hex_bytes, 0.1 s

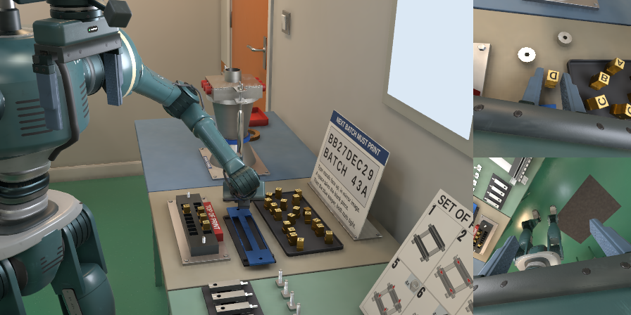R -202 229 736, 0 100 0, -46 0 -89, 110. L 22 722 1459, -1 62 78, 100 0 1, 27. Base. Camera 749, 0 38 93, 100 0 0

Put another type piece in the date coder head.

8008008008008008000008018027C4800800800C08800800800
